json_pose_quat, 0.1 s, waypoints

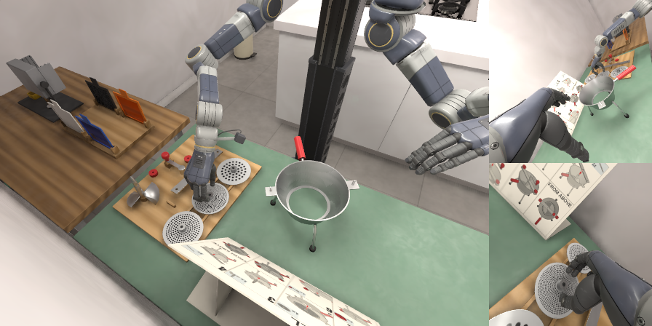R 646 -34 58, 0 0 -100, 95 30 0, 42, tips 15 19 124, 24 75 125, 6 76 125, -10 40 66, -21 39 59. L 405 444 277, 26 -23 -94, -69 63 -35, 96, tips 15 12 123, 21 -106 124, 4 -106 125, -13 -107 122, -28 -104 102. Base. Camera 916 357 710, -49 -43 -76, -60 80 -5
{"right": {"position": [0.646, -0.034, 0.058], "rotation": [0.001, 0.590, 0.808, 0.002], "gripper": 0.042, "thumb": [0.015, 0.019, 0.124], "index": [0.024, 0.075, 0.125], "middle": [0.006, 0.076, 0.125], "ring": [-0.010, 0.040, 0.066], "little": [-0.021, 0.039, 0.059]}, "left": {"position": [0.405, 0.444, 0.277], "rotation": [0.072, -0.398, 0.900, -0.161], "gripper": 0.096, "thumb": [0.015, 0.012, 0.123], "index": [0.021, -0.106, 0.124], "middle": [0.004, -0.106, 0.125], "ring": [-0.013, -0.107, 0.122], "little": [-0.028, -0.104, 0.102]}, "base": [0.000, 0.000, 0.000]}

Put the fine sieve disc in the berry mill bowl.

{"right": {"position": [0.646, -0.034, 0.034], "rotation": [0.001, 0.590, 0.808, 0.001], "thumb": [0.015, 0.018, 0.124]}, "left": {"position": [0.406, 0.444, 0.276], "rotation": [0.067, -0.399, 0.901, -0.158]}, "base": [-0.001, 0.001, 0.000]}
